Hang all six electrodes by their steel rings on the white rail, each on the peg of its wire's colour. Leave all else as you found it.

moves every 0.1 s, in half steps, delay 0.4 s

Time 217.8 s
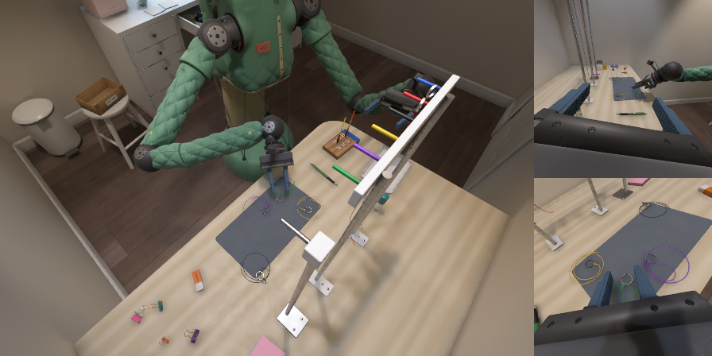C556 R513696367513558420401500484037e386703413 L595653410423507437440521577110e625739532

R499526493
R500518497
R501514501
R501506501
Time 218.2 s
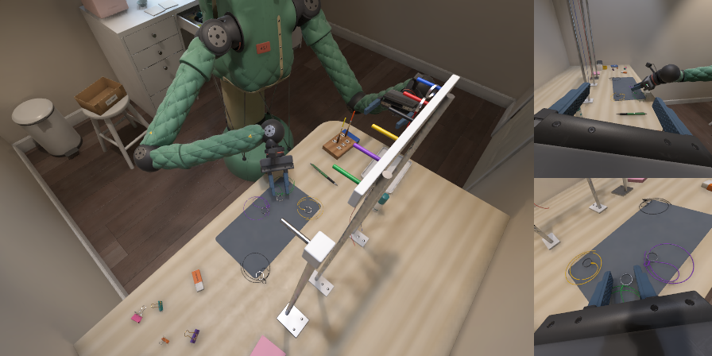C556 R513700365513558420401500484037e386704414 L595653410423507437440521577110e625739532

hold
R501498501500500500462
hold
hold
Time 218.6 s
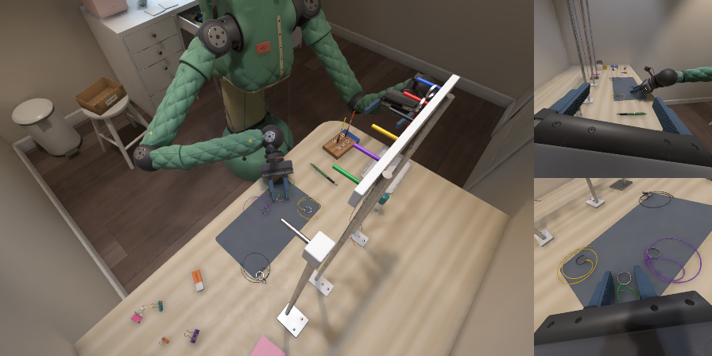C556 R513705364513558420401500484037e385705415 L595653410423507437440521577110e625739532

hold
R499498501
hold
hold
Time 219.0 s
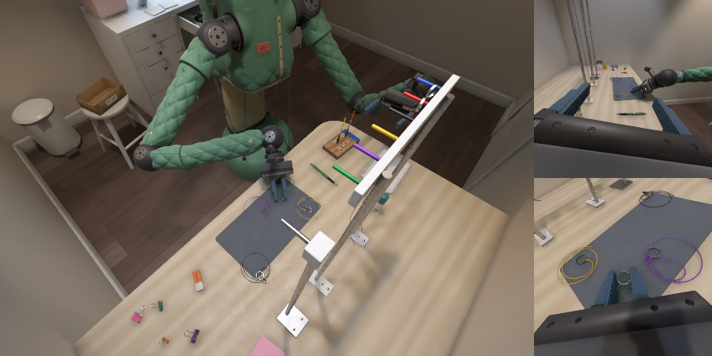C556 R513705364513558420401500484023e385705415 L595653410423507437440521577110e625739532

hold
R501470501496498498500
R503438500493496495500
R503408497488492492500
R503392492482488492500
R502388485481488490500
R504384480479488489500
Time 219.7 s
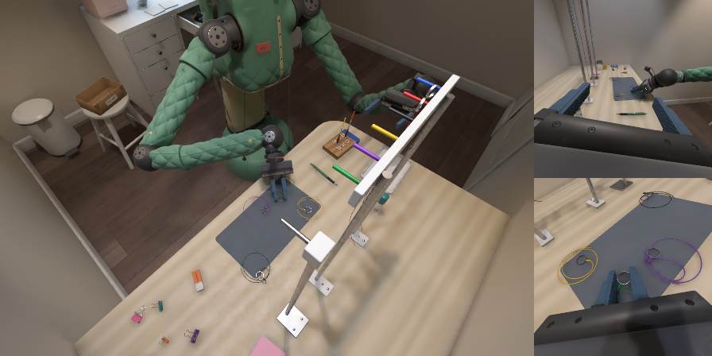C556 R513703364514557419401500483023e384704415 L595653410423507437440521577110e625739531

R505384479479488489500e495474491
R504384478479488489500e498478491
R503390479479488489500e496476493
R503386479478486490500e499476493
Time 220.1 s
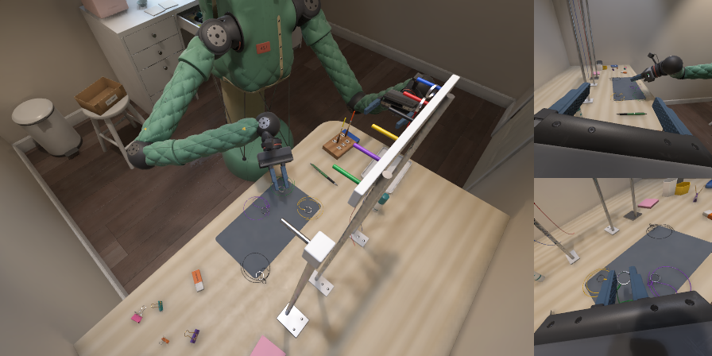C556 R514682362523547415403504476023e382696412 L595653410423507437440521577110e625739532

R504388480479488492500e502478490
R503386479479488489500
R504384478479488489500
R503386479479486489500
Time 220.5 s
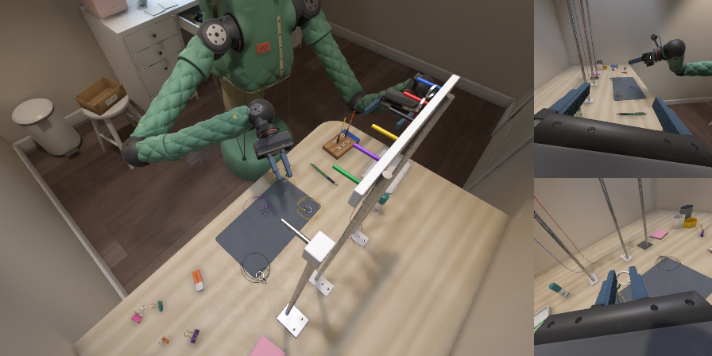C556 R515658356535531412406508466023e381690410 L595653410423507437440521577110e625739532

R504388478479488489500
R503388476479488489500
R503390470479488489500e522492486
R503390468479486489500e526496485
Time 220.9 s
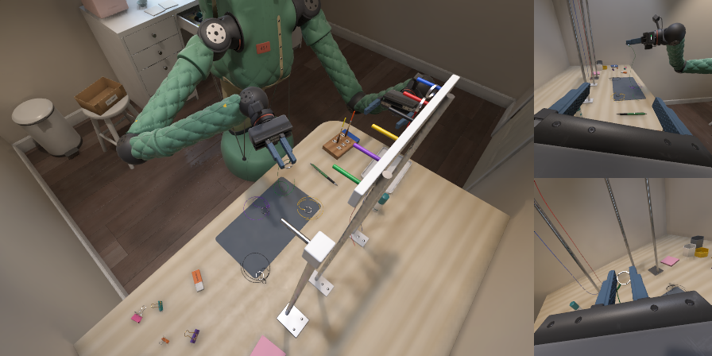C556 R515634351544515412410509456023e380683408 L595653410423507437440521577110e625739532

R503394465479488489500
R501394459479488489500
R501400453481488490500
R502406448478488490500
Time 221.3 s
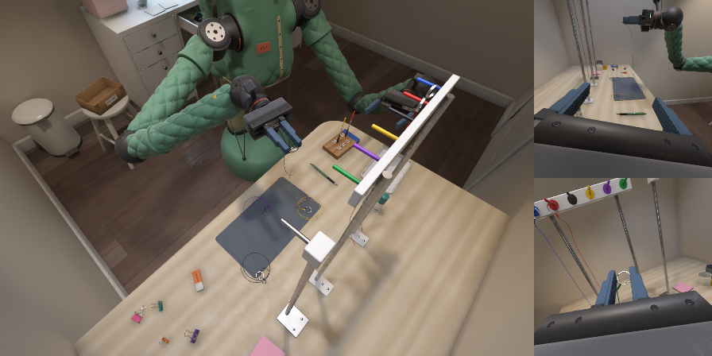C556 R516610345553498415416509447023e383679405 L595653410423507437440521577110e625739532

R502410436478488490500
R501422429479488489500e542490478
R500436419479488489500e544496480
R502456418481488490500
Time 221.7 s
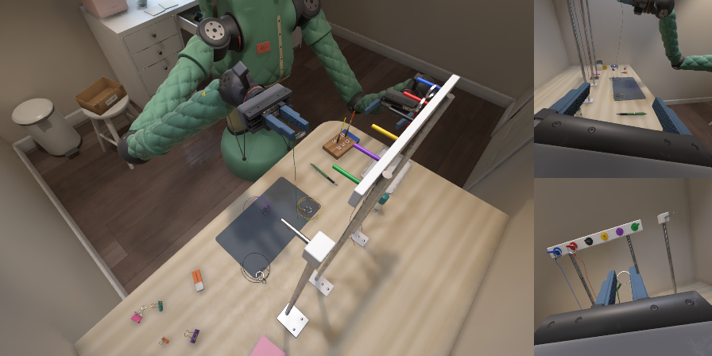C556 R517588335560483422421507438023e388674402 L595653410423507437440521577110e625739532

R500472431485492492500
R500486452492496494500
R500492473
hold
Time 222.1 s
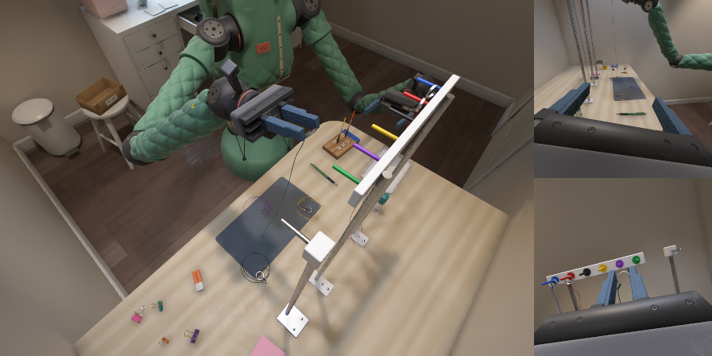C556 R517571319565466432428502431023e395671397 L595653410423507437440521577110e625739532

hold
hold
hold
hold
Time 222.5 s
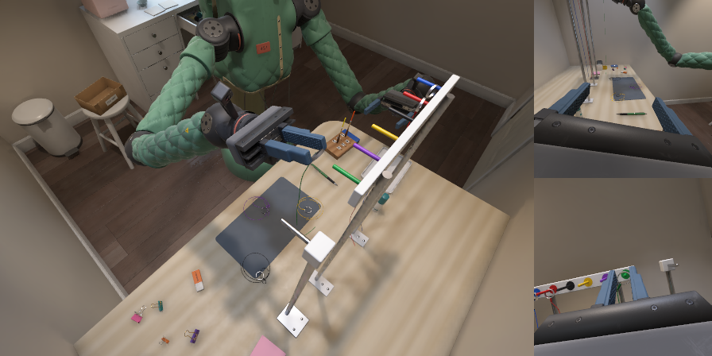C556 R517568306566458437431501427023e398668396 L595653410423507437440521577110e625739532

R513498497499498501500
R522498489
R525496483500500500500
R525496483
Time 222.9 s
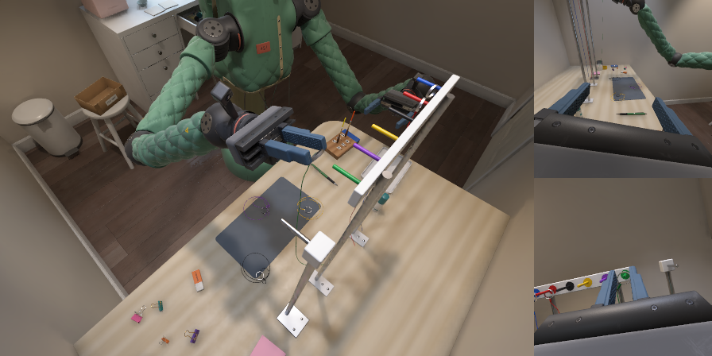C556 R517568306566458437431501428023e398668396 L595653410423507437440521577110e625739532

R524496482
R522498483
R519500486e536506489
R516502491500500500515e530508492
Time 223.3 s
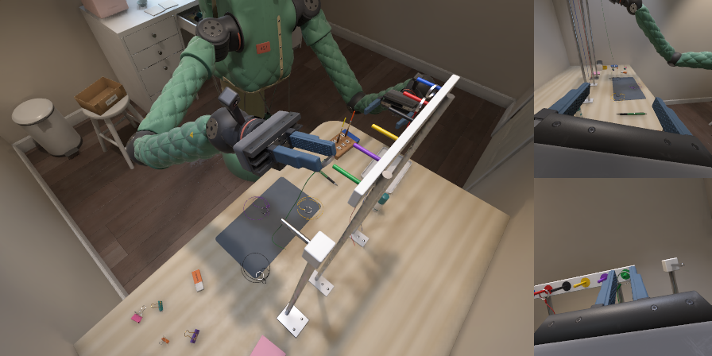C556 R521568304566459438432500427023e402666394 L595653410423507437440521577110e625739532

R510502496
hold
hold
hold
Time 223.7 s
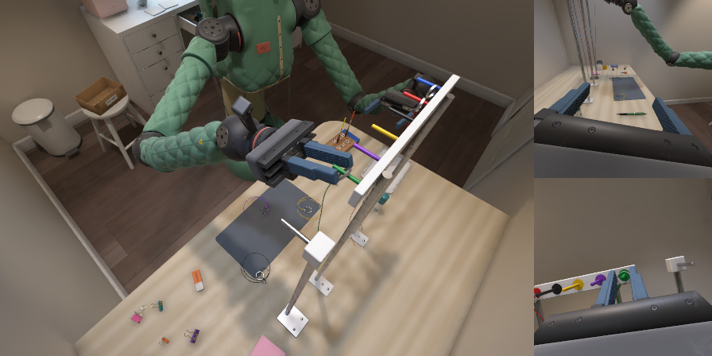C556 R526568299566459438431500427023e407666392 L595653410423507437440521577110e625739532

hold
hold
hold
hold
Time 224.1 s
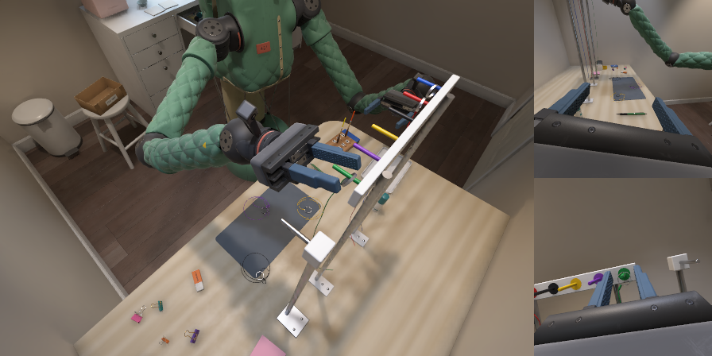C556 R527569298566459437431500427038e408666392 L595653410423507437440521577110e625739532

hold
hold
hold
R484504525
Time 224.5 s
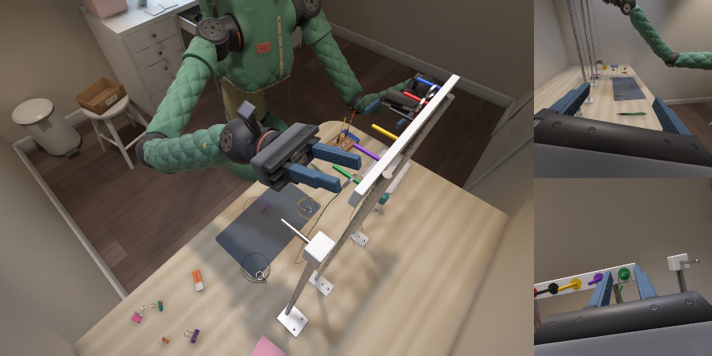C556 R527569298566459437431500427038e409666392 L595653410423507437440521577110e625739532

R469516546
R465542560505500506500
R476570564511500512500e436530530
R489586560517500519500e433512530
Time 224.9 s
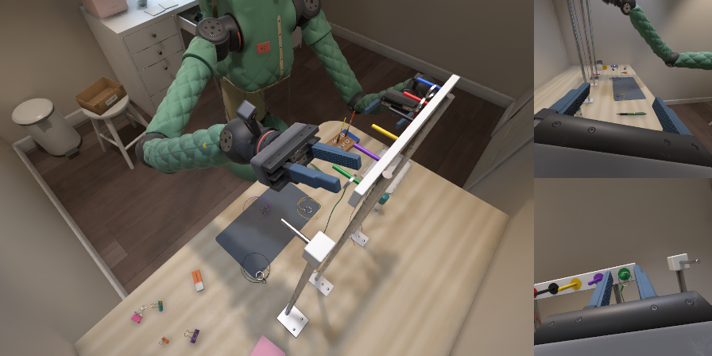C556 R527569298566459437431500427038e409666392 L595653410423507437440521577110e625739532

R504594550524498524500e439488525
R510596545527500527500
R513598542525500528500
R516594539525498528500
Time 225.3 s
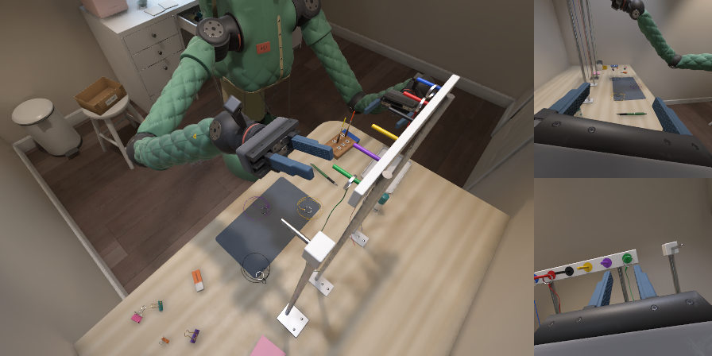C556 R520579309568464436431500427038e396672398 L595653410423507437440521577110e625739532

R515596538528498529500
R515596538528500529500
R515594538525500528500
R516596539527498530500
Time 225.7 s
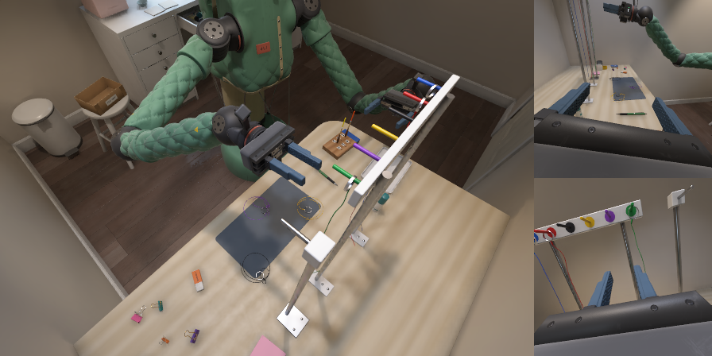C556 R522600319572489432431500427038e383669403 L595653410423507437440521577110e625739532

R516596539528498529500
R513594539527500527500
R513598542525500528500
R514598543521500524500
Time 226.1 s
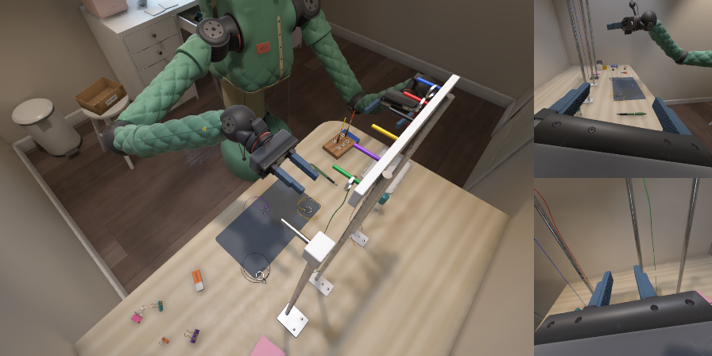C556 R524622326571518432431500427038e379665405 L595653410423507437440521577110e625739532

R516598542517500517500
R517602544509500510500
R517600541504500504500
R517596541
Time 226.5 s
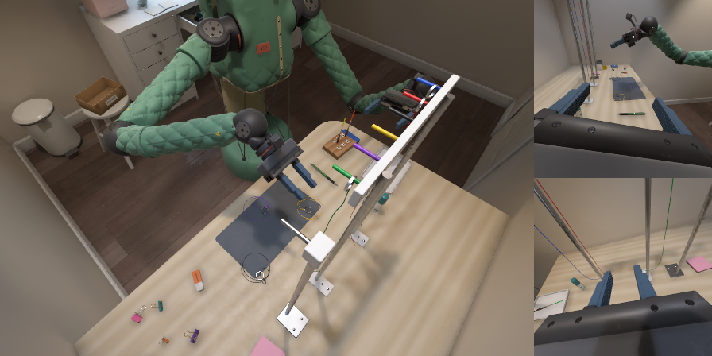C556 R527644335565545439432500427038e380665404 L595653410423507437440521577110e625739532

R517596541
R519598542
R518594538
R514576533
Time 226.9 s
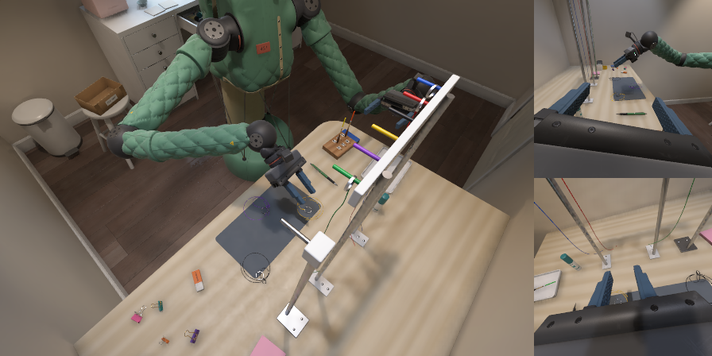C556 R531667343561555443432500427038e380670405 L595653410423507437440521577110e625739532

R510550523
R505526514500498500500
hold
R500496503
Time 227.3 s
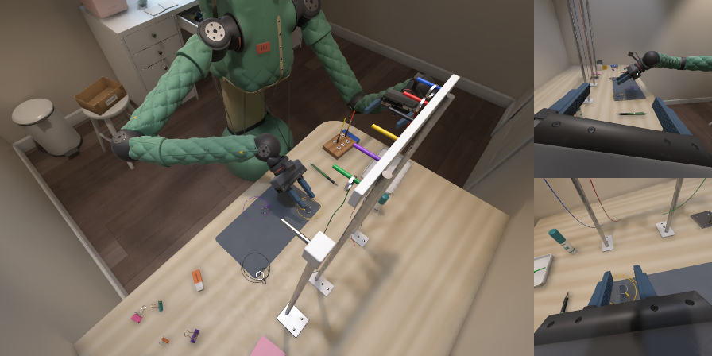C556 R535689352561556443432500427038e379678407 L595653410423507437440521577110e625739532

hold
R501498501
R506512498
R509524495
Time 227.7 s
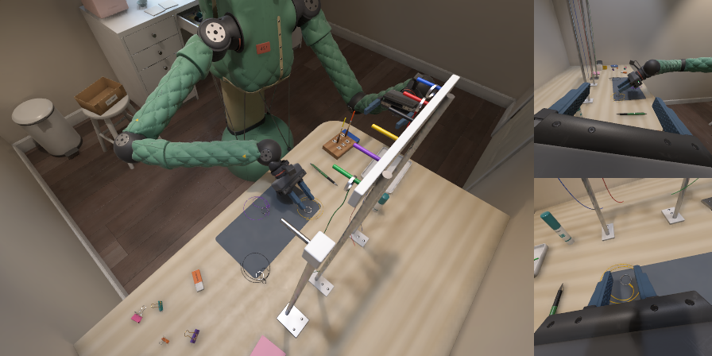C556 R536696355561555444432500427038e379681408 L595653410423507437440521577110e625739531

R509528495
R507524496
R506518500
R503514503
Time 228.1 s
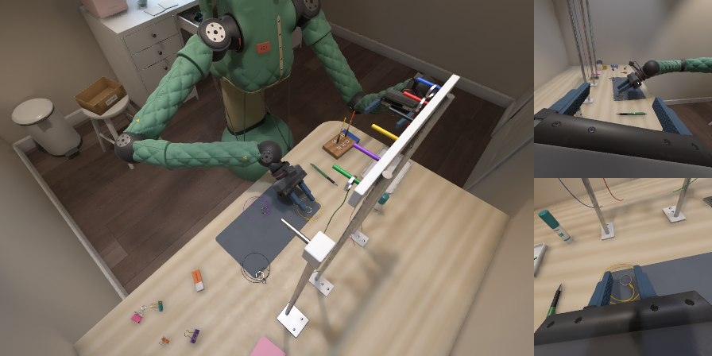C556 R537698354561556444432500426038e380682408 L595653410423507437440521577110e625739532

R501506501
hold
hold
R500498503500500500462
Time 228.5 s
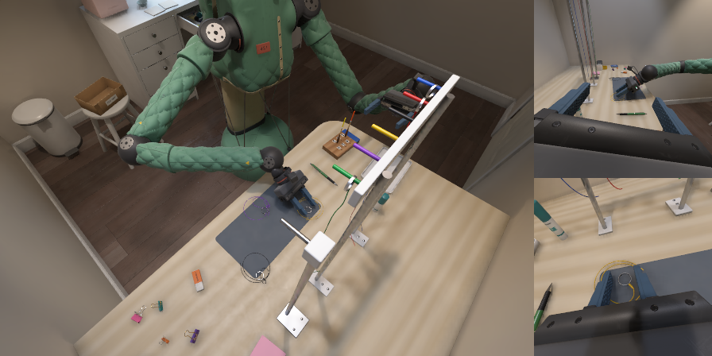C556 R538704353561556444432500426038e381684408 L595653410423507437440521577110e625739531

hold
hold
hold
R500496503
hold
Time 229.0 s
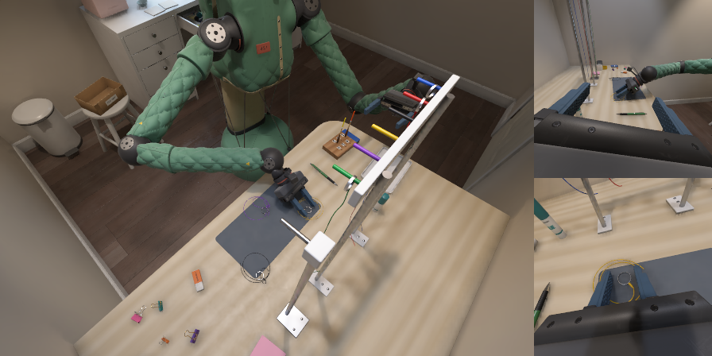C556 R538705353561556444432500426038e381685408 L595653410423507437440521577110e625739532

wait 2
R501468501
R500436500
R500408500
R500394500
R499388496
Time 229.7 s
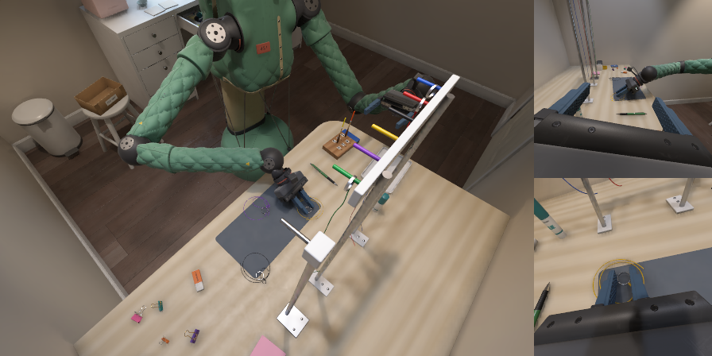C556 R538705353561556444432500426022e381685408 L595653410423507437440521577110e625739532

R498388491e522480483
R499388490e528480480
R499386490497502497500e525472480
R499384490491502492500e516478485
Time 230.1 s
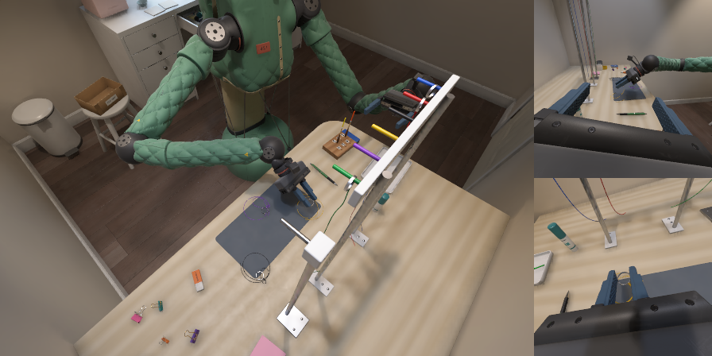C556 R538688352561556444432500427022e382679405 L595653410423507437440521577110e625739532

R502384490484500485500
R502384487477500477500
R502386487473500473500
R502392490473500473500
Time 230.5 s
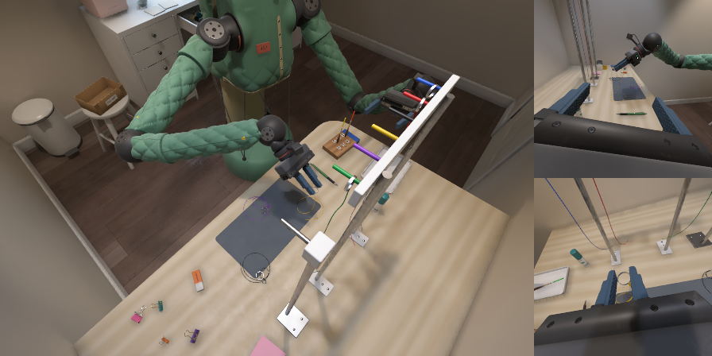C556 R538664350561555443432500427022e386672402 L595653410423507437440521577110e625739532

R500392492473500470500
R502392490473500470500
R501392489472500471500
R499392487472500471500
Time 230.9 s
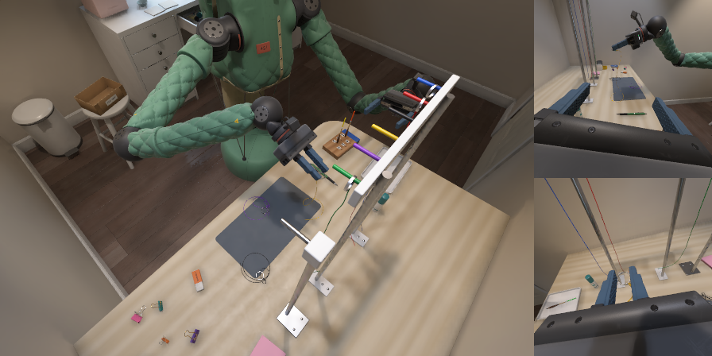C556 R538639347568536436432500427022e387669401 L595653410423507437440521577110e625739532

R498392486472500471500
R497392484472500471500
R495394483472502471500e553534485
R496396480472502471500e560540484
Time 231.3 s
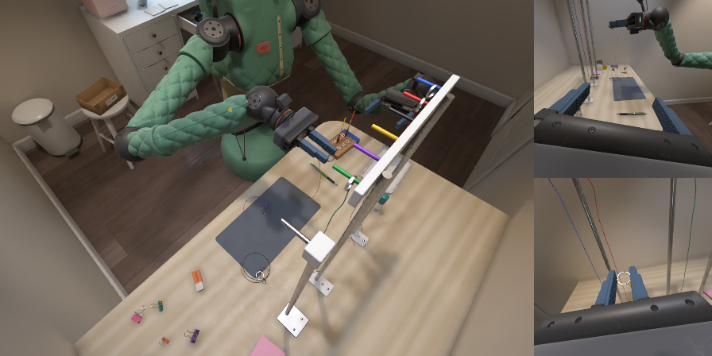C556 R538616344573509432432500427022e388669400 L595653410423507437440521577110e625739532

R494394473473500473500e569534481
R492396461477500477500
R491408454484500482500
R491434451491500490500
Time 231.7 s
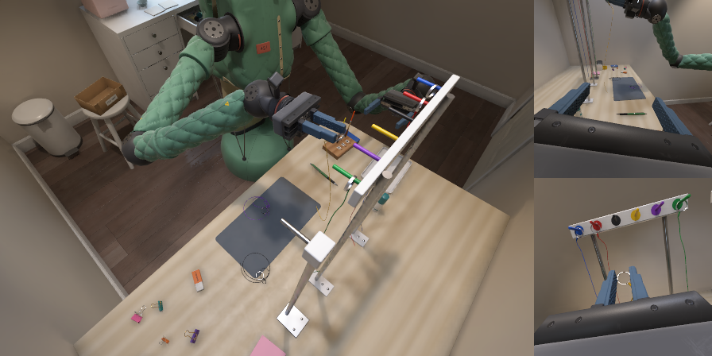C556 R537593340571480433432500427022e395672398 L595653410423507437440521577110e625739532

R493464456
R494484476
hold
hold
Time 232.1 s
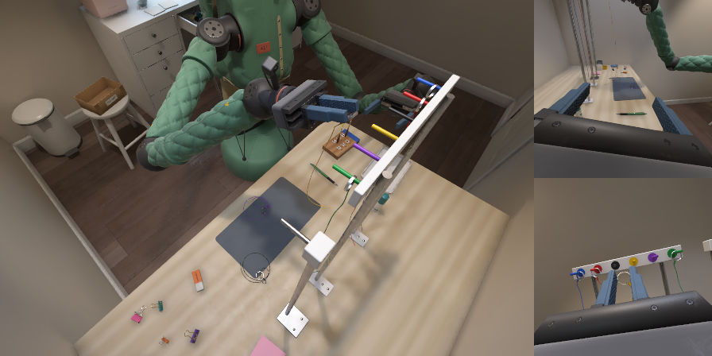C556 R535572331566458438432500427022e406674394 L595653410423507437440521577110e625739532

hold
hold
R500496503
R501496501
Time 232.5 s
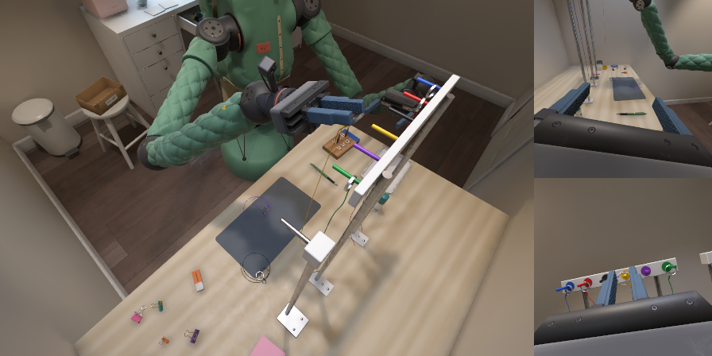C556 R534568325566456438432500427022e408671393 L595653410423507437440521577110e625739532

R512496495
R522496489
R525496483
R524496482
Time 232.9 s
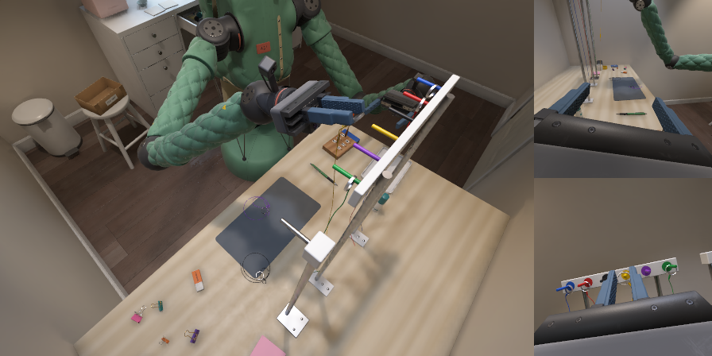C556 R534568325565456438431500427022e408671393 L595653410423507437440521577110e625739532

R521496484
R521496484
R521500487
R516504488500500500515
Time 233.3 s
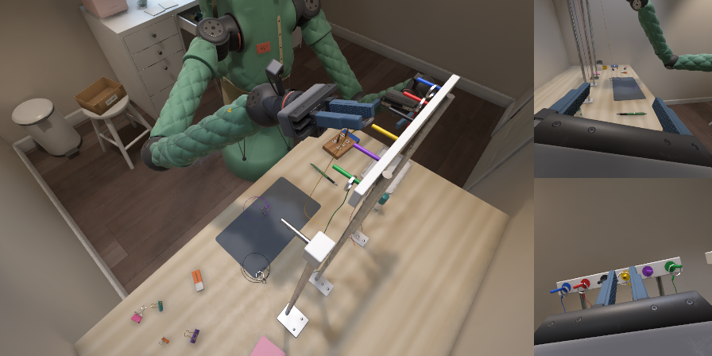C556 R538568322566456438431500427022e412671392 L595653410423507437440521577110e625739532

R509502495
hold
R501496504
hold
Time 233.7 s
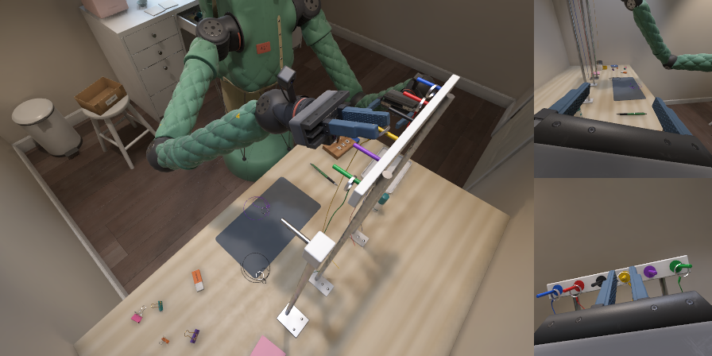C556 R543568317566456438432500427022e417670391 L595653410423507437440521577110e625739532

hold
hold
hold
hold
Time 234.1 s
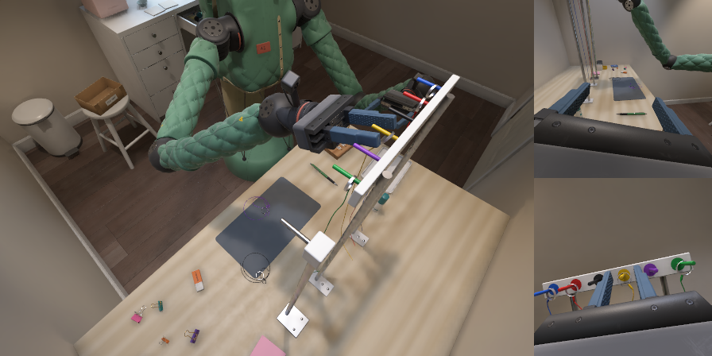C556 R544569316566456438432500427037e418670390 L595653410423507437440521577110e625739532

hold
hold
hold
hold
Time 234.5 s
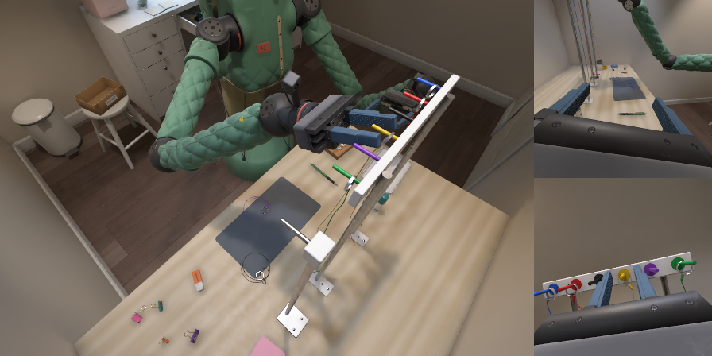C556 R544569316566456438432500427037e418670390 L595653410423507437440521577110e625739532

hold
hold
hold
hold
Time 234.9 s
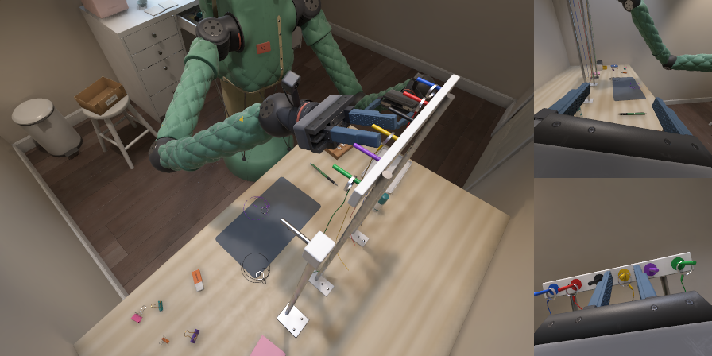C556 R544569316566456438432500427037e418670390 L595653410423507437440521577110e625739532

hold
hold
hold
hold
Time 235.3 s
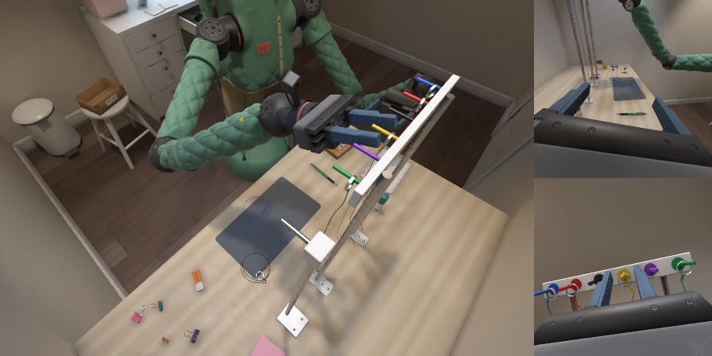C556 R544569316566456438432500427037e418670390 L595653410423507437440521577110e625739532

hold
hold
hold
hold
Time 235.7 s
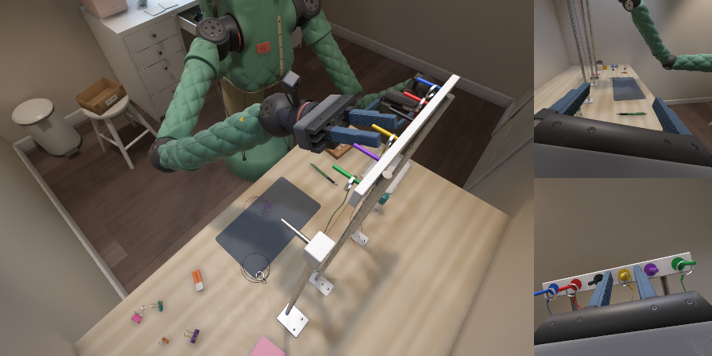C556 R544569316566456438432500427037e418670390 L595653410423507437440521577110e625739532

hold
hold
hold
hold
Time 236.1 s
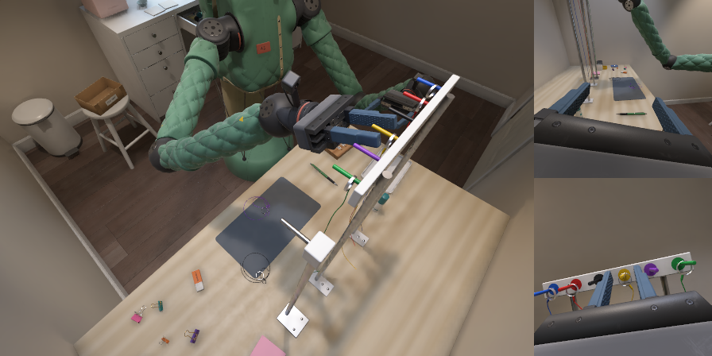C556 R544569316566456438432500427037e418670390 L595653410423507437440521577110e625739532

hold
hold
hold
hold
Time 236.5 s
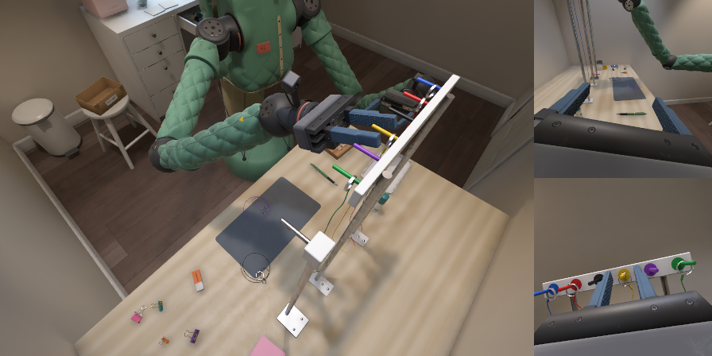C556 R544569316566456438432500427037e418670390 L595653410423507437440521577110e625739532

hold
hold
hold
hold
